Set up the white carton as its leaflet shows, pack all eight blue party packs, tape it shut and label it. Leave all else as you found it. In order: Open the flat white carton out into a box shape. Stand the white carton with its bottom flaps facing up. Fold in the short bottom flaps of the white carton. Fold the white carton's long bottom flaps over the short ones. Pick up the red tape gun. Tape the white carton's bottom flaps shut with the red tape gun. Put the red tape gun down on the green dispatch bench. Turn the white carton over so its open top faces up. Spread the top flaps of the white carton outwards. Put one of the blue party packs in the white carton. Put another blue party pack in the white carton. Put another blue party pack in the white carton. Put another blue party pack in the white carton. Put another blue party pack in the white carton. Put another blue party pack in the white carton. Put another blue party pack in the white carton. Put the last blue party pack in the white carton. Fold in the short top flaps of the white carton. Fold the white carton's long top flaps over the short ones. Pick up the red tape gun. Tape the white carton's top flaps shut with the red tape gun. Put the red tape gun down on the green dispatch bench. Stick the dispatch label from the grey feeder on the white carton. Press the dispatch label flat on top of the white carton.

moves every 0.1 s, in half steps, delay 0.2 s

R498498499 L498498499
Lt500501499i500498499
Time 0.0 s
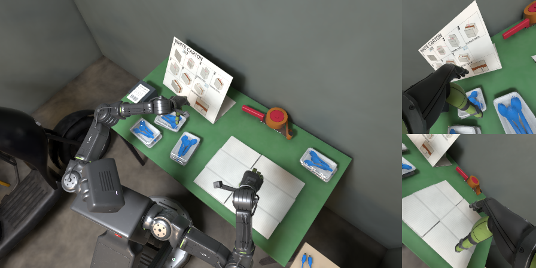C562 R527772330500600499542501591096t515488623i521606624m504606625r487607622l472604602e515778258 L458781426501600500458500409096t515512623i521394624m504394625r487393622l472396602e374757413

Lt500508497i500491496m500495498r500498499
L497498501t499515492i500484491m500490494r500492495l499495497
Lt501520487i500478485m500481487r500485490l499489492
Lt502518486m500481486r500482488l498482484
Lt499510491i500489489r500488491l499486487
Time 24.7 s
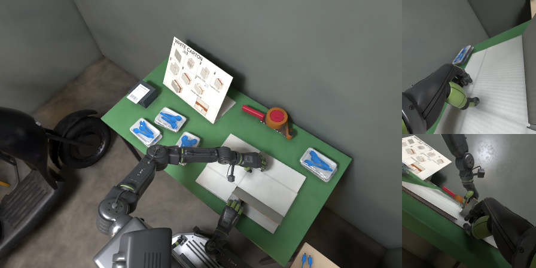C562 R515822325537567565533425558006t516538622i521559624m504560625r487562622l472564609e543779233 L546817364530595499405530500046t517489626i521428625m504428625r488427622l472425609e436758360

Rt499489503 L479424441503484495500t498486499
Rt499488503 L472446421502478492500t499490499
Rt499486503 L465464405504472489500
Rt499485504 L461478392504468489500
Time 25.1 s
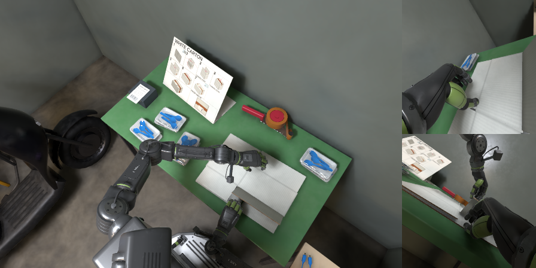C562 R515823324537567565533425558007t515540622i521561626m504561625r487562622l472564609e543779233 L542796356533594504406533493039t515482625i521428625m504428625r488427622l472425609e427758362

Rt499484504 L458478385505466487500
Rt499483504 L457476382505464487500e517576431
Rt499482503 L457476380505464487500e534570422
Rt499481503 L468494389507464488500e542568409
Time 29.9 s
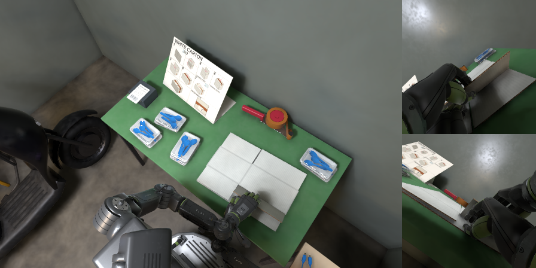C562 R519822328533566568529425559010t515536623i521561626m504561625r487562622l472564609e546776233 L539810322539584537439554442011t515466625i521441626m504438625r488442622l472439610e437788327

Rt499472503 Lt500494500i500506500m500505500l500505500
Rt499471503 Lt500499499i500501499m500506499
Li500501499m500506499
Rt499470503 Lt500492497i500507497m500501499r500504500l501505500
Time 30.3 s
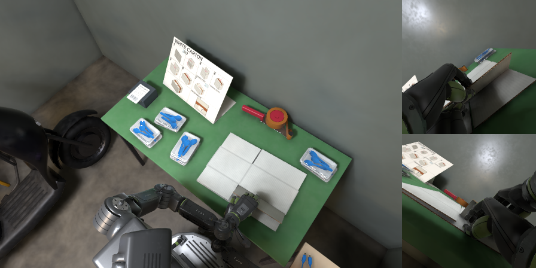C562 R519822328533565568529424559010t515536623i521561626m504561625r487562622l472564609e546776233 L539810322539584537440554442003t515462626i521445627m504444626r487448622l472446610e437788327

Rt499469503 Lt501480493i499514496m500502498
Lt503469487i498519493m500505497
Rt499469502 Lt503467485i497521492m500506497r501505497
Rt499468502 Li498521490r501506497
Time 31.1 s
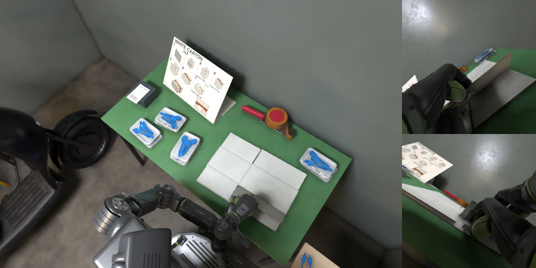C562 R519821328533565568529424558011t515535624i521561626m504561625r487562622l472564609e546776233 L539810322540584537440554442000t515460625i520446626m504448624r487451622l473451610e437788327

Rt498468501 L497498501500498500500
hold
Rt498469502
R497514485 L502498492500502500500
R503510474495502501500t498470502 L508498479500504500500
R514510457496508500500 L516496456500506500500
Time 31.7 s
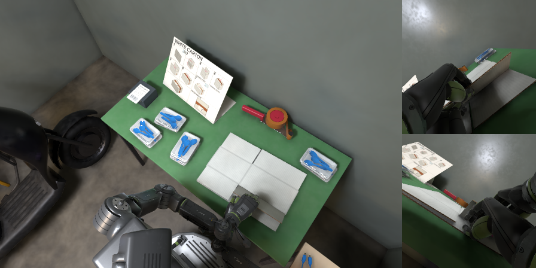C562 R519821328533565568529424558012t516534623i521561626m504561625r487562622l472564609e546776233 L539810322539584538440555442000t515459625i520446626m504448624r487451622l473451610e437789327

R525510441497512501500e511496462 L527496435500510500500
R533512431497512501500t498473502e514492457 L532496421500514500500
R535514428497514501500t498474502e512494451 L536494419500516500500e539494472
R530516437496512500500t498475502m500501501e506498457 L530494429500514500500e543484486
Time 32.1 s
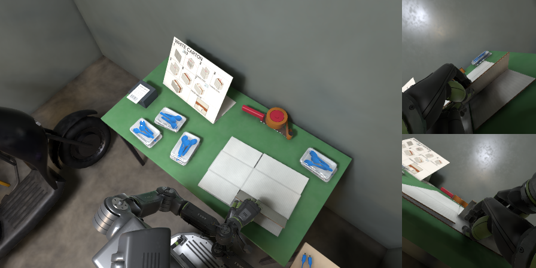C562 R522821321536566566532425557015t516531624i521561626m504561625r487562622l472564609e548775228 L542809315541584536437555444000t515459625i520446626m504448624r487452622l473451610e441789323

R522520450496510500500t497476502e503498467 L522494446498510499500e540478498
R514522469496506500500t497476502 L514484469497506501500e535476511
Rt497476502 L504466489495504504500e530472524
Rt496474502 L496450502494502506500e530464536
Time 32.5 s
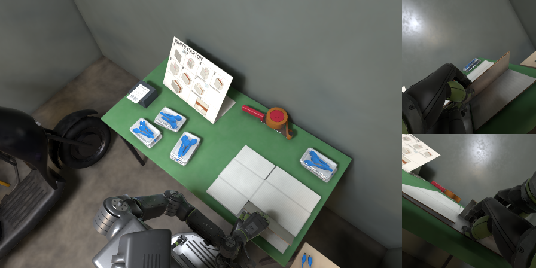C562 R529821309541566563537424554014t516532624i521561626m504562626r487562622l472564609e551773219 L548809301544584533433555450000t515459625i520446626m504448624r487451622l473451610e449786319

R500516496t495474502 L493440508493500508500e532454544
L488430516492500509500e528452547
Rt494474502 L480416526492500509500e517460542
Rt493473502 L473406535493498512500e507466539
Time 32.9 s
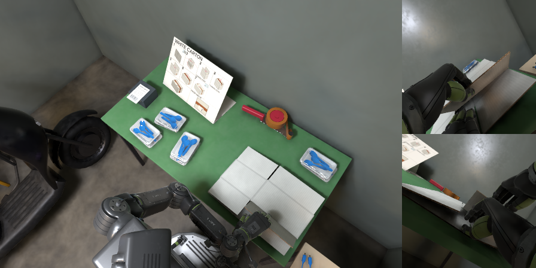C562 R530821308542566563537425554012t517534624i521561626m504562626r487562622l472564609e551773218 L548800300541587529430550450000t515459625i520446626m504448624r487451622l473451610e455779327

Rt492473502 L465406544493498512500e500468539
L457414554494500510500t502470485r502506497e490470545
Rt491473502 L449426560495500509500e480474551
L441436565e467478553
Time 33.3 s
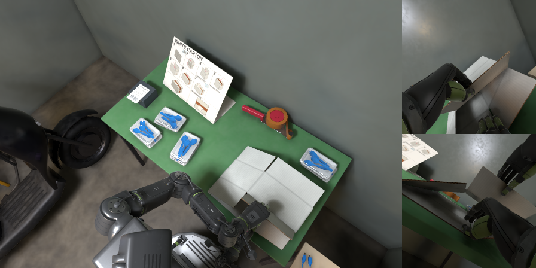C562 R530821308542566563538425554012t518534624i521561626m504562626r487562622l472564609e551773219 L543782306534591524426542447000t515459625i520446626m504448624r487451622l473451610e457771336

Rt491473502 L435448571e454482554
L432462576e438486554
Rt491473502 L428476580e425490553
Rt491473502 L424490583498496503500e408494550
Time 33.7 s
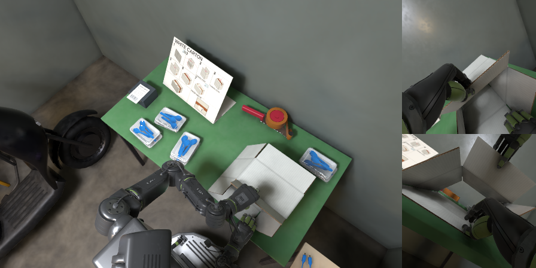C562 R529821308542566563538425554012t517534624i521561626m504562626r487562622l472564609e551773219 L531767318532592522424539447000t516459625i520446626m504448624r488452622l473451610e450766347

Rt491473502 L424506583e394496547
L426520584
L428534583e367506522
L434548577e363506508
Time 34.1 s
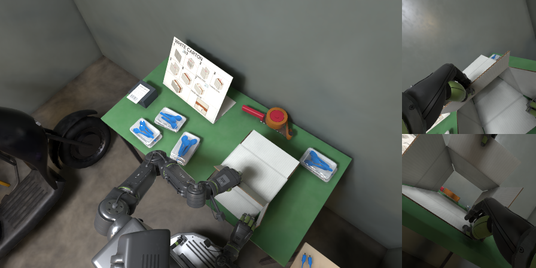C562 R529821308542566563537424554013t515534624i521561626m504562626r487562622l473564609e550773219 L515762334532592521425539446000t515459625i520446626m504448624r488452622l473451610e432764357

L443558571
Rt496473502l498500500 L450560561
Rt498473502l497500500 L457558549
Rt499473503 L466554538
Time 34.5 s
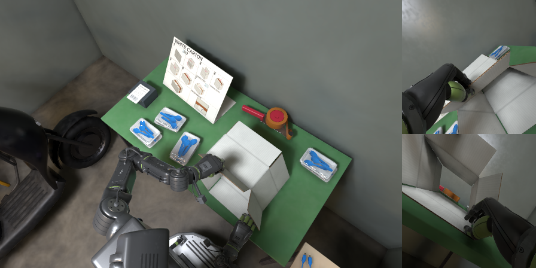C562 R529821308543565562537424554012t511534623i521561626m504562626r487562622l474563609e550774219 L499768349531592522425538446000t515460625i520446626m504448624r488452622l473451610e404763361

Rt500472503l497501500 L475546532
Rt501472503 L484536523
Rt500472502 L490532522t503468484i499521491r501504498
hold
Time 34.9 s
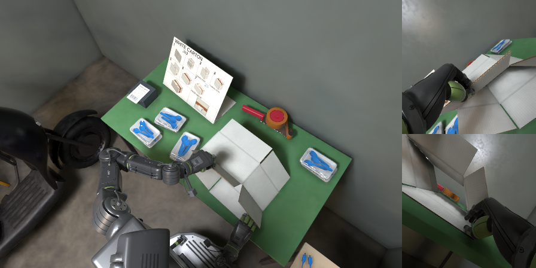C562 R529821308543565563537424554012t513535624i521561626m504562626r488561622l473563609e550774219 L492777356532592522424539447000t516460625i520446626m504448624r488452622l473451610e387760359

Rt496472501
Rl499501501 L498524515
Rr500501500
hold
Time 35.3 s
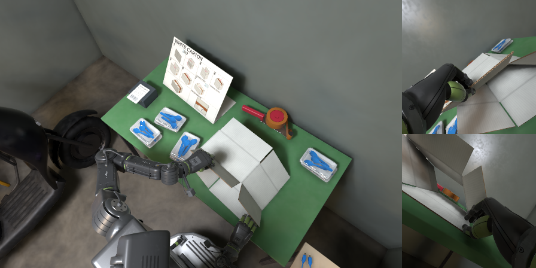C562 R529821307543565563537424554012t517534624i521561626m504562626r488561621l472563609e550774219 L491777357533592523425540447000t518460625i523446627m504448624r488451622l473451610e385759358

Rt495472502r500502500
hold
hold
Rt494472502r499502501
Rl500500499
hold
Rt494472502l501500499
hold
Rl501501500
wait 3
Rt493472503
Rr500501499
Rt493472502
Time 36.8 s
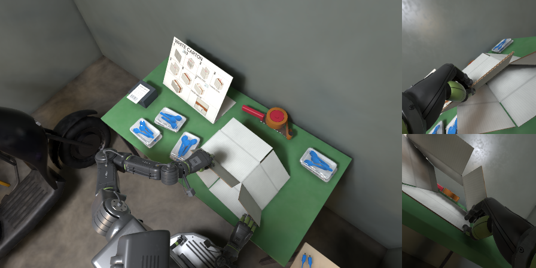C562 R529821307542565563537424554013t516534623i521561626m504562626r487562622l473564609e550774219 L491777357533592523425540447000t518460625i523446627m504448624r488451622l473451610e385759358

hold
hold
Rr500502501
hold
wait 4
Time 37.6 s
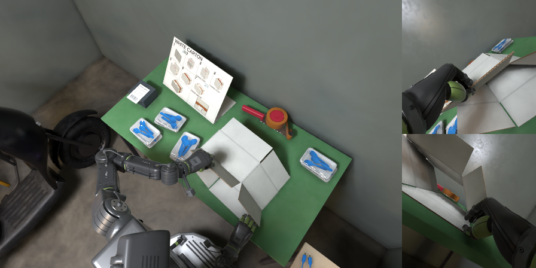C562 R529821307542565563537424554012t516534624i521561626m504562626r488562622l473564609e550774219 L491777357533592523425540447000t518460625i523446627m504448624r488451622l473451610e385759358

hold
hold
hold
hold
Rt493471501
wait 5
Rl500499500
Rt492472502
hold
hold
hold
Rt493473503r499501501
hold
Rt493473502
hold
hold
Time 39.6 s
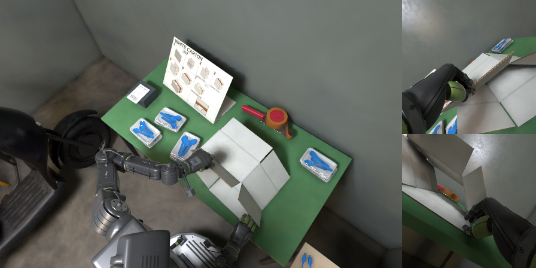C562 R529821307542565563537424554012t515534624i521561626m504562626r487562622l473563609e550774219 L491777357533592523425540447000t518460625i523446627m504448624r488451622l473451610e385759358

Rr500500499
hold
hold
hold
Rr500502500
hold
hold
Rr500502501
hold
Rr500503501
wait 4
Rt494472502r499501500
hold
hold
hold
Rt494473502
L500522512
L511508502
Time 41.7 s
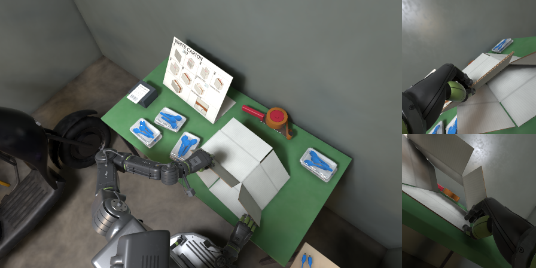C562 R529821307542565563537424554012t515534624i521561626m504562626r487562622l473563609e550774219 L491777357533592523425540447000t518460625i523446627m504448624r488451622l473451610e385759358

L525490489
L545470466
Rt496474502r500501500 L559454446e611524512
Rl499501501 L568456435e626518506
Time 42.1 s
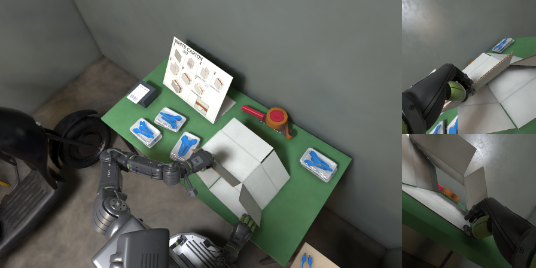C562 R529821308542566562537425554012t513534624i521561626m504562626r487562622l473563609e551773219 L493775356531592523425539446000t517460625i523446626m504448624r488451622l473451610e389761359

Rt498474502r501499500l499502501 L572464433e632516496
L572478433e626514486
R503512495t497469501i500505500m500505500r500504500l500504500 L567488437
R497496489t497469501m500505499l500505500 L556494447
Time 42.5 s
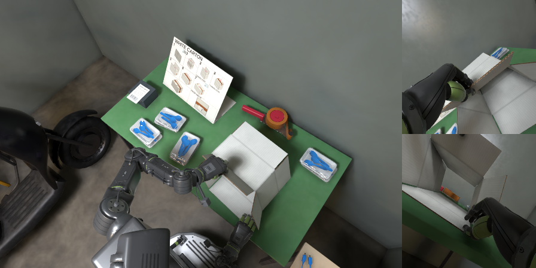C562 R529821307542566562537425554012t515534623i521561626m504562626r487562622l472563610e550773219 L506765343531592522425539446000t517460625i523446627m504448624r488451622l473451610e414765360

R487478479t497470501i500505500r500504500l500505500 L544500461t502475489i497515494m501504498r500503498
R465472461497500501500t498474501l500504500 L525502477t501491497i499505498m500501499r500501499
R449472445t500481499i500507500m500507500r500507500l500508500e493508477 Lt500501500i500499500m500499500r500499500l500499500
R444472430498506499500t501476496i500519500m500516501r500514500l500518500e486512476 Lt500503500i500497500m499497500r500497500l500496500
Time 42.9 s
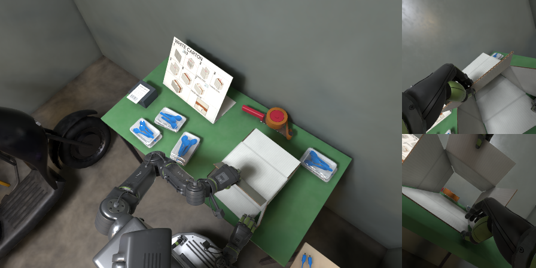C562 R528818305542567562538425555037t513515625i521566626m504566625r487566622l472569610e551773217 L516763334531593522425538446000t517460625i523446627m504448624r488451622l473451610e433766356

R452472423494514499500t502480497i500529500m500523501r500524501l498526497e479518472 Lt499505500i500495500m500495500r500496500l499495500
R487474435487530499500t502493500i500525500m500525500l500521496e471526467 L500502500t498516499i500483499m500487500r501482500l499479501
R523474449479544500500t501504502i500514499r500517500e459534460 L498498499t498518499i498485498m500484501r500477501l499482500
R545474455474550505500t500508502r500510499l501504498e456530453 L492480490t498512499i498487499m500486501r500482500
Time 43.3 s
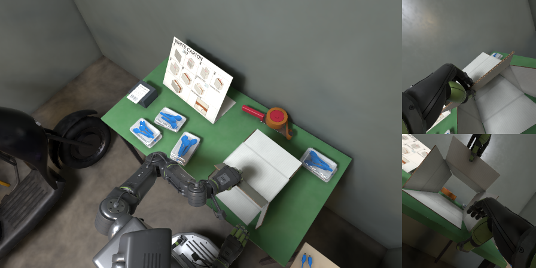C562 R518812288549570553544428554088t515488622i521593626m504589626r487588623l471594607e547777209 L517763333530593522425537446011t517467625i523440626m504442624r488445622l472444610e435766355

R556474456471550513500t500505501e458524452 L479460485499502502500t499501500i498499500m500496501r499496499l501495499
R561474455472546523500e464516454 L461458496492504509500t500508500i500490500m500489501r500491499l501487499
R563474456475540532500e470510457 L443472515483506518500t500520500i500480500m500478500r500479499l500477498
R564474458477534540500e480502463 L423496548467512525500t500526500i500474500m500477501r500477500l499475497e424486535
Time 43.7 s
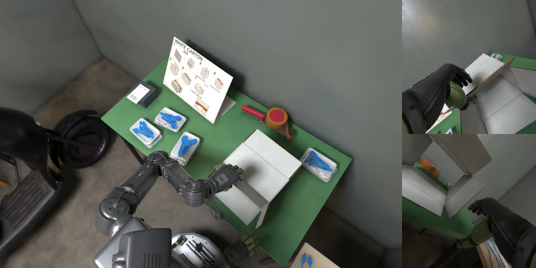C562 R528809278555581522566443549087t515496624i521597625m504598625r487598622l472598606e540781202 L514758332529593520424536446033t515478624i521429626m504430625r488429622l472430610e437764355

R562474465480530546500e502490476 L410518570455516529500t500519500m501481500r500483500l500483497e362468549
R560476477486524552500e524476486 L404528581446516524500r500491500e332462541
R559480490491516555500 L410528579442512517500l501498499
R555486502498510555500e539462488 L424528583439510506500
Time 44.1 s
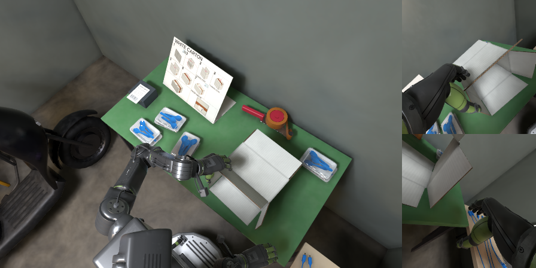C562 R541804269527596496590476536087t515496624i521597625m504598625r487598622l472598605e536781194 L497759342512599494415507448084t515503625i521403626m504405626r488405622l472403606e422760362

R550488510505504554500 L443528590437508498500e412514476
R546492520511502553500 L469532597439502490500e460526477
R545494531516500551500 L491538599440498484500e501532482
R544498540522498550500 L514550583443492478500
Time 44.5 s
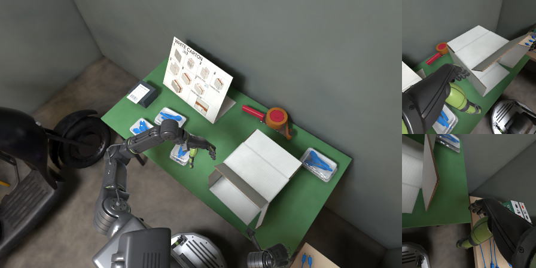C562 R551802270486599496594515531087t515496624i521597625m504598625r487598622l472598605e544774191 L482765359507586450411483458087t515504625i521402626m504402626r488402622l473404606e394758362

R544498544526498550500 L531562558447486476500
R543498546533496547500 L539568537452478474500
R541498545540496542500 L541568524455474474500
R539502544544498540500 L546572516456468472500
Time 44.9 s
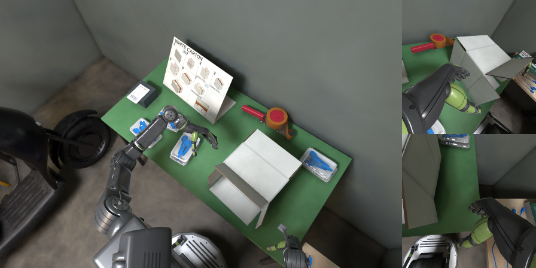C562 R559801280450586511582543537087t515496624i521597625m504598625r487598622l472598605e546773193 L487775374524556421411481459087t515504625i521402626m504402626r488402622l473404606e397766357

R539504544547498539500 L552576510459464471500
R540504547552502535500 L552578507462460473500
R540504547557506529500 L548572505467460476500
R537504545559510523500 L536556502476466481500
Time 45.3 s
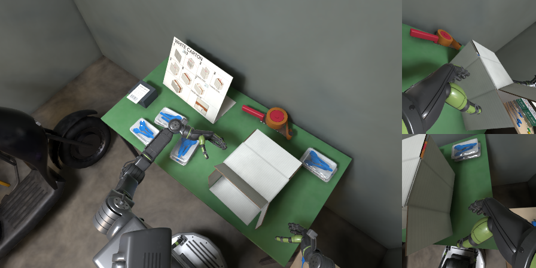C562 R567801291427559534566550556087t515496624i521597625m504598625r487598622l472598605e544777198 L498790378552521417419484444087t515504625i521402626m504402626r488402622l473404606e405779347

R535504543560512521500 L525538501484474488500
R531504541557516517500 L513518501492486493500
R527504541553518512500
R520504533542516508500 L498498499500500500500
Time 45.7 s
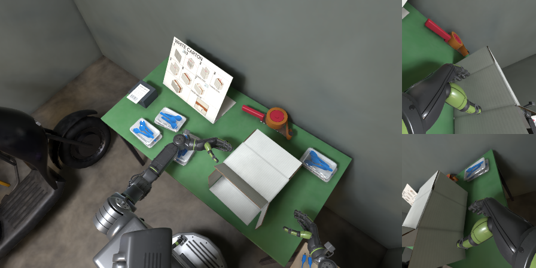C562 R575801302422524559563534570087t515496624i521597625m504598625r487598622l472598605e537785208 L506800380571500430431482430087t515504625i521402626m504402626r488402622l473404606e411788336

R515502522529512505500
R507500511515506502500
hold
hold
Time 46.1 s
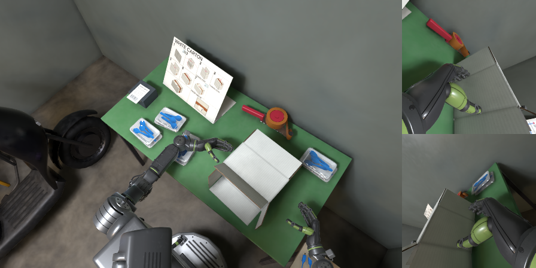C562 R579801309428501570569518570087t515496624i521597625m504598625r487598622l472598605e532789219 L506801380571500430431482430087t515504625i521402626m504402626r488402622l473404606e412789335

R497498498500500500500
hold
hold
R498496499
R495496497 L499496497
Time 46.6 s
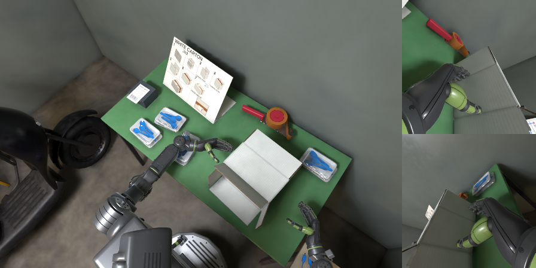C562 R579801309429500570569517570087t515496624i521597625m504598625r487598622l472598605e532789220 L506801380571500430431482430087t515504625i521402626m504402626r488402622l473404606e412789335

hold
R498496496
hold
hold
